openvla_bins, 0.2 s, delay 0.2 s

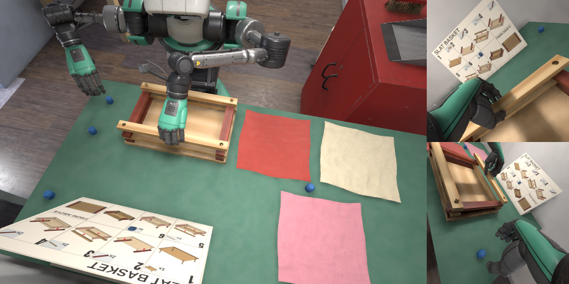R -410 -210 800, -1 46 89, 40 81 -42, 59, tips 14 10 124, 21 84 125, 4 84 125, -13 85 122, -28 87 109. L -131 -26 702, -2 48 88, 27 -84 47, 22, tips 15 -29 124, 21 -67 125, 4 -66 125, -13 -65 122, -28 -63 109. Base. Camera 1511, 1 -48 -88

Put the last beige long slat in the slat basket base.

128 128 128 128 128 128 158 128 128 128 128 128 128 128 128 128 128 128 128 128 128 128 128 129 130 128 128 128 19 128 128 128 128 128 128 128 128 128 128 128 128 128 128 128 128 128 128
